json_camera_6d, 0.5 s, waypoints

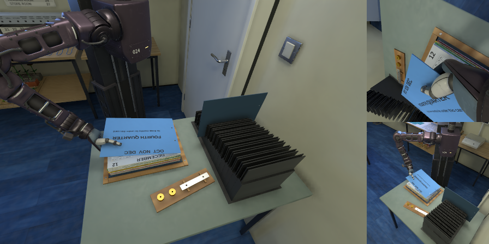R -249 92 654, 100 4 0, -4 83 56, 0, tips 13 34 104, 19 45 106, 4 44 104, -11 42 102, -23 41 92. Base. Camera 660, 6 -72 -70
{"arm": {"position": [-0.249, 0.092, 0.654], "rotation": [-0.021, 0.559, -0.829, -0.036, 0.828, 0.559], "gripper": 0.000, "thumb": [0.013, 0.034, 0.104], "index": [0.019, 0.045, 0.106], "middle": [0.004, 0.044, 0.104], "ring": [-0.011, 0.042, 0.102], "little": [-0.023, 0.041, 0.092]}, "base": [0.000, 0.000, 0.000]}

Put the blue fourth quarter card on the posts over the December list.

{"arm": {"position": [-0.247, 0.096, 0.662], "rotation": [0.038, 0.591, -0.806, -0.032, 0.807, 0.590], "gripper": 0.000, "thumb": [0.013, 0.046, 0.099], "index": [0.017, 0.035, 0.102], "middle": [0.004, 0.042, 0.103], "ring": [-0.010, 0.040, 0.101], "little": [-0.023, 0.042, 0.092]}, "base": [0.000, 0.000, 0.001]}
